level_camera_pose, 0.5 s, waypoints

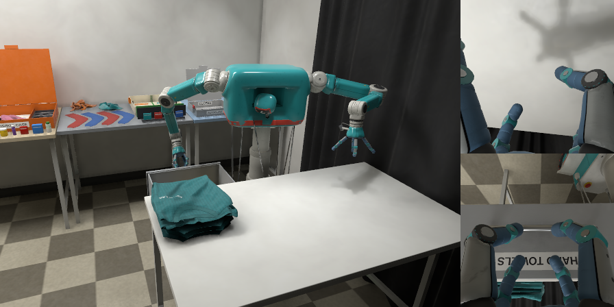R -274 888 1886, 24 76 -60, 85 -46 -25, 50, tips 0 -31 123, 31 0 123, 0 32 123, -32 0 123. L 618 612 1522, 4 99 -12, 25 11 96, 60, tips 0 37 123, 96 0 109, 0 -37 123, -90 0 114. Base. Camera 1615, 1 39 92, 100 -3 0
R432722722524576440585454475050t500500500i500500500m500500500r500500500 L655653630504599488525511596060t500500500i500500500m500500500r500500500 B500500500

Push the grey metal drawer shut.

R436735711524576440585454475050 Lr496500496
